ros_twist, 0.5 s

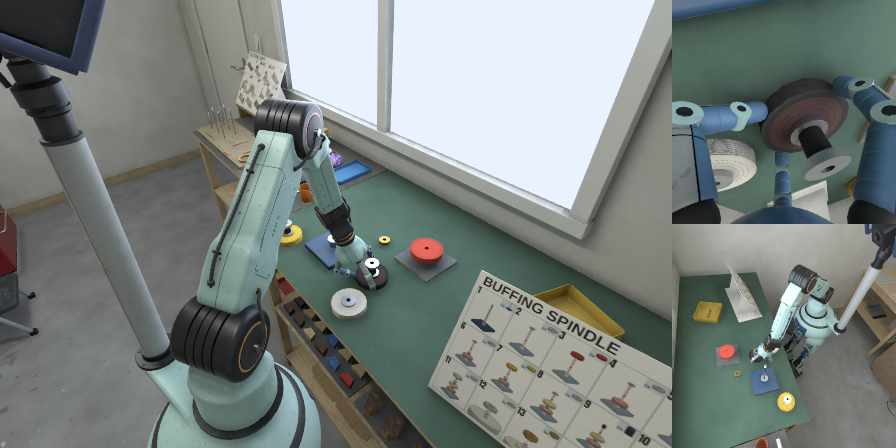R 478 87 13, 18 -25 -95, 57 -76 31, 83, tips 0 -26 133, 54 28 146, -54 28 147. Base. Camera -147 -400 824, 58 54 -61, 64 -76 -6

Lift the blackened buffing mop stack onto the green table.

twist: {linear: {x: -0.001, y: 0.001, z: -0.001}, angular: {x: 0.00, y: 0.00, z: 0.00}}
gripper: {position: 0.098}
thumb: {thumb_x: 0.000, thumb_y: -0.002, thumb_z: 0.003}
index: {index_x: 0.053, index_y: 0.022, index_z: 0.002}
middle: {middle_x: -0.056, middle_y: 0.025, middle_z: 0.002}
cmd_vel: {linear: {x: 0.000, y: 0.000}, angular: {z: 0.000}}
